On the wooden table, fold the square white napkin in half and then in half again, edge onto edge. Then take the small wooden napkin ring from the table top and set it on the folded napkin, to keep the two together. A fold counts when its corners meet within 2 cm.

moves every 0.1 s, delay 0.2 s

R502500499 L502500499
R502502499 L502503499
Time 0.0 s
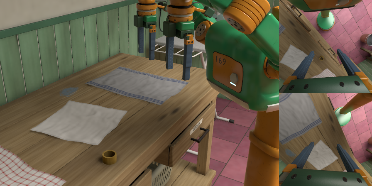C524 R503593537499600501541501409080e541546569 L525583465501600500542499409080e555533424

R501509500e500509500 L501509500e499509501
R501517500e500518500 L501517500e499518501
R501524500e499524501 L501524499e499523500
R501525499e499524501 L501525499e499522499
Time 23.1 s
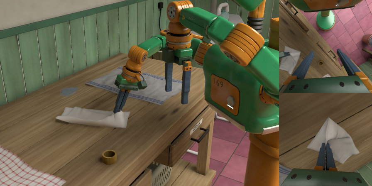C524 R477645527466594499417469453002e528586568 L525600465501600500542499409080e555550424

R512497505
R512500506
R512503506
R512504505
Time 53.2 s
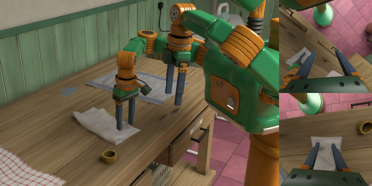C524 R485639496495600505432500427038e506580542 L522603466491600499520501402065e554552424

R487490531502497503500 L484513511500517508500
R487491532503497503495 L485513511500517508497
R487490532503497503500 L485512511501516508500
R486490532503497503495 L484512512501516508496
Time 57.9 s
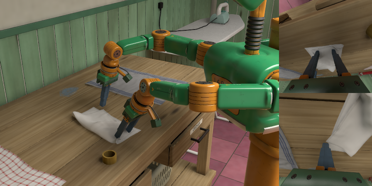C524 R461646543478597514445500417000e518585560 L485648496463587533434500425043e539586436

hold
hold
L502500499500500501503
L501500499500500501503
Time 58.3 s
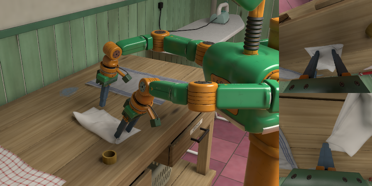C524 R461646543478597514445500417000e518585561 L485649496463587533434500425043e539586436

L501501499500500500497
hold
hold
hold
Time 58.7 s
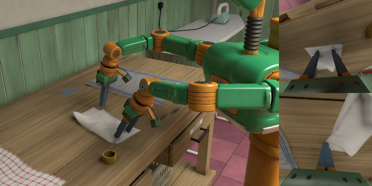C524 R461646543478597514445500417000e518585561 L485649496462587533434500425043e539586436

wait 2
R501501500 L502502499500501500503
R501502500
R501504499
R501504499 L502502500499500500497
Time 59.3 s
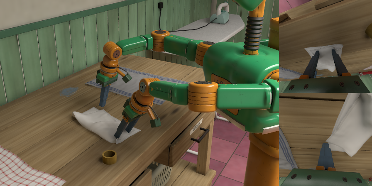C524 R461646543478597514445500417000e518585561 L484649496463587533433500425045e539586436

R502504500
R502504500
R501505499 L501501499
R500505499
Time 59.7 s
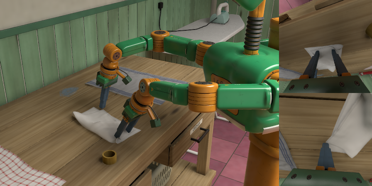C524 R461648543478597514445500417000e518586561 L485649496463587533433500425043e539586436

R501504499 L501502499
R501500499
R501500500 L501502499500500500503
hold
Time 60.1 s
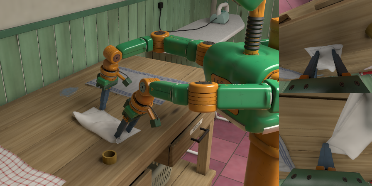C524 R461649543478597514445500417000e518586560 L485649496463587533433500425043e539587436

hold
hold
hold
L502502500499500500497
R498500502500499500500
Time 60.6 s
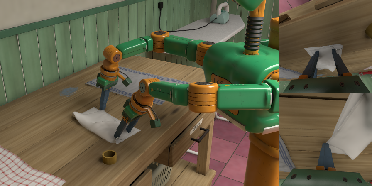C524 R461649543478597514445500417000e518586560 L484649496463587534433500425045e539587436

R495500505500497500500 L501502499
R493501506500495500500
R492501506500495500500
R491501506500495501500
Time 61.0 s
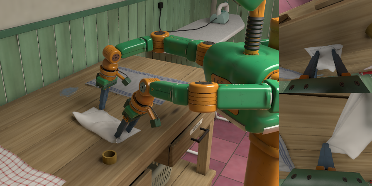C524 R460649545478597513447500415000e518586560 L485649496463587533433500425043e539587436

R490501505500495501500 L501502499500500500503
R490501505501496501500
R489501505501496501500
R489501504500495501500 L501502499499500500500
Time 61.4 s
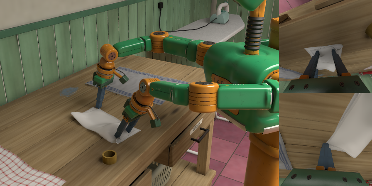C524 R456649547477597511454499411000e517586559 L485649496463586534433500425042e539587436

R489501504500495500500
R492501503
R497501501501499501500
R500501500 L501502500499500500497
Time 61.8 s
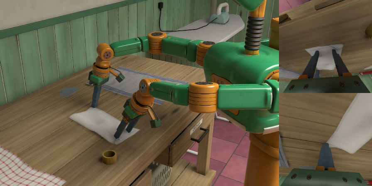C524 R451649549477597510459500409000e514587556 L485649495462586533434500425045e539587436

hold
hold
L501502499
hold
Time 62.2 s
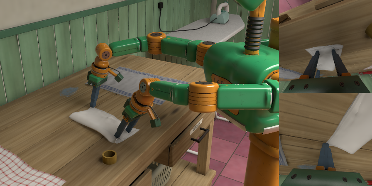C524 R451649549476597510460500408000e514587556 L485649496462587533434500425042e539587436

hold
R500497500 L501497499500500500503
R500493500 L501492499
R501486499 L501483500
R503481499500499500510 L503476499
R502481498500496500507 L507474494500498500500
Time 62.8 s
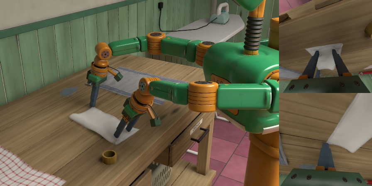C524 R450648549476597510460500408000e515586557 L484647496463587533434500425045e539585436

R501485496500492500505 L511476487500496499500
R499491494500488501500 L516480479499493497500
R498494493500484501512 L520483473499490496503
R498496492500482501500 L523484470499489496500e509479477
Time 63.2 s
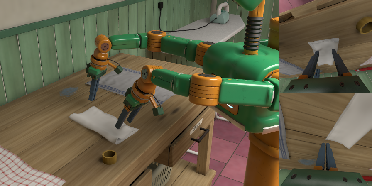C524 R450641548476597508467500406013e515584557 L487636492462587531437500423045e540578430

R498496491500481501509 L524484469498489496500
R498496492500481501500 L524484468498489495500
R498496492500481501509 L524484469498489495504
R498496492500481501500 L524484469498489495500
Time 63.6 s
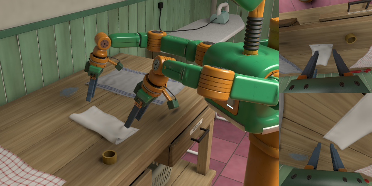C524 R449639545474597501493499400031e514584556 L496629480462590523449501414048e545569420

R498496491500481501509 L524484469499488495500
R498496492500481501500 L524484468499488495500
R498495491499482501509 L524484468498489495503
R498496492499482501500 L524484468498489495500e519487485
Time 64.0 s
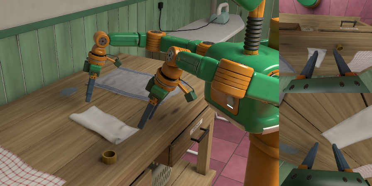C524 R447638542474596494521499402049e513584555 L505622467464592516464503407052e552564410

R499496492500481501510 L524484469498489495500
R499496492500481501500 L524484469498489495500
R499496492500481501508 L524484469498489495504
R499496492500481501500 L523484469498488495500
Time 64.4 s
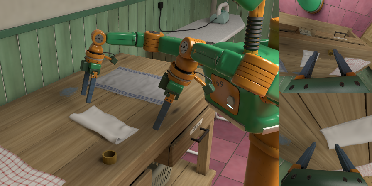C524 R446636538477596486547498412068e511584551 L515615454468594509479502402055e561559403

R499496492500483501504 L522485471498489496500
R499497494500487501500 L518488477498492496500
R500498496500491501500 L513492484499494497500
R501499498501495501500 L507496492
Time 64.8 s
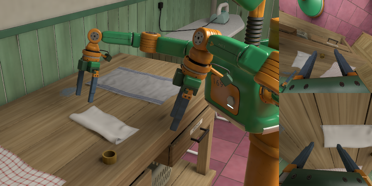C524 R445635535481596480568498427080e507583545 L523608442472596502495500400059e570557398

L504499497
hold
hold
R502504499
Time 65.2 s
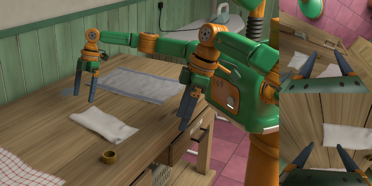C524 R445635535482596480573499431080e507583544 L526606439474597500499500400059e571557397

R503511498499500500500
R505519497
R505524497499499501500
R505521498499499501500
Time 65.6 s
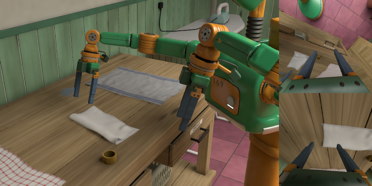C524 R445638534482596479573498431080e507585546 L526606439474597500499500400059e571557397

R504514498
R503507498
R503502499
hold
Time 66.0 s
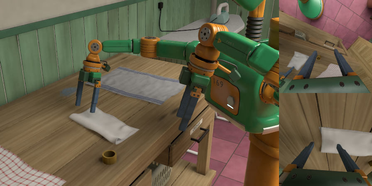C524 R446646534482596478573498432080e509588548 L526606439474597500499500400059e571557397

hold
hold
R501501500
R501503499
R502504499
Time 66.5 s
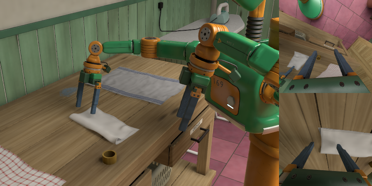C524 R446646534482596478573498432080e509588548 L526606439474597500499500400059e571557397

R502504499
R502504500
R502504500
R502504499
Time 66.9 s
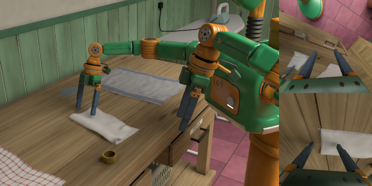C524 R446648534482596478573498432080e509589548 L526606439474597500499500400059e571557397

R502504499
R502499499
hold
hold
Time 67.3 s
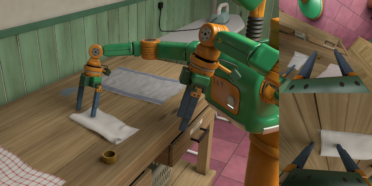C524 R446649534481596478573499432080e509590548 L526606439474597500499500400059e571557397

hold
hold
hold
hold
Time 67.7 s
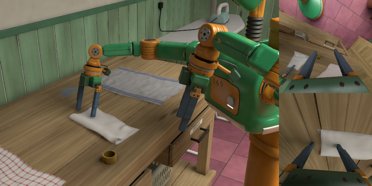C524 R446649534482596478573498432080e509590548 L526606439474597500499500400059e571557397

R501501499
R501502499
R502503499
hold
hold
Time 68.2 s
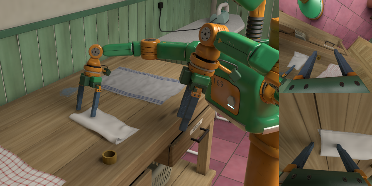C524 R446649534481596478573499432080e509590548 L526606439474597500499500400059e571557397

hold
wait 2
R501503500
R501503500500500500500
hold
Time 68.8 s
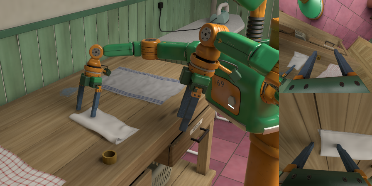C524 R446649534481596478573499432080e509590548 L526606439474597500499500400059e571557397

hold
hold
hold
hold
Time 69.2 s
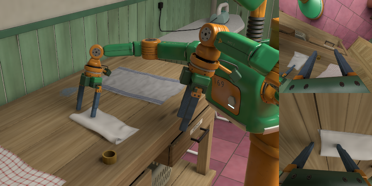C524 R446650534480596478573500432080e509590548 L526606439474597500499500400059e571557397

R501503500500500500490
hold
R502503500500500500487
hold
R501504500500500500490
hold
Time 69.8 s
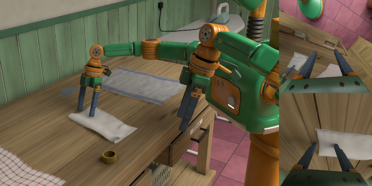C524 R446650533480595478573499432062e509590549 L526606439474597500499500400059e571557397

R500503501501500500490
hold
R500504501501500500490
hold
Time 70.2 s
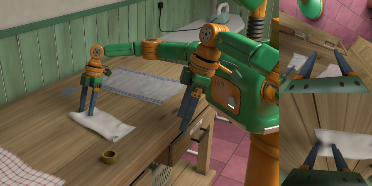C524 R447649533480595477573499432043e509590549 L526606439474597500499500400059e571557397

R500504501500500500490
R500503502500500500490
R500504502501500500490
R500504502501500500490
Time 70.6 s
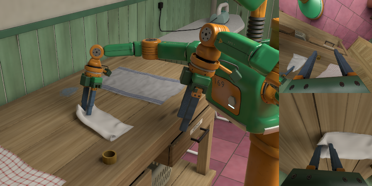C524 R447649533481595477573499432024e509590549 L526606439474597500499500400059e571557397

R500504502501500500492
hold
R501504501
hold
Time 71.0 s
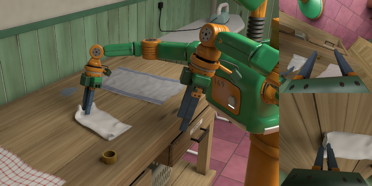C524 R446649533480595477573499432009e509590548 L526606439474597500499500400059e571557397

R501503501
hold
R501504501
hold
hold
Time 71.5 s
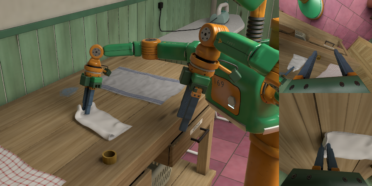C524 R446649533480595478574499432008e509590549 L526606439474597500499500400059e571557397

R501503501
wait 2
R502496499
R504491498
R508483494501499500495
R513476490
R518474485500499499500
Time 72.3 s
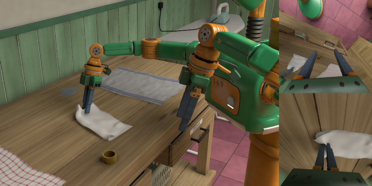C524 R447647533481596478573499432006e510589551 L525606439474597500499500400059e571557397

R521478482500499498500
R523485479
R525491477500498499500
R526498476500498498500
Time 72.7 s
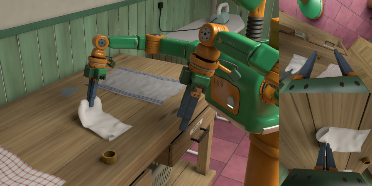C524 R454637527481596479574500433003e514586556 L526606439474597500499500400059e571557397

R526503477
R525510478500499498500
R523516480
R519520483500498498500
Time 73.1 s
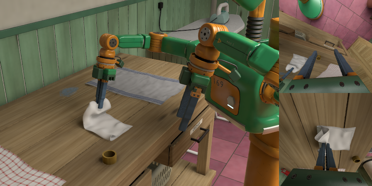C524 R463637517482596479575500434003e516586558 L526606439474597500499500400059e571557397

R515520487
R511515491500499499500
R507509495
R503505498
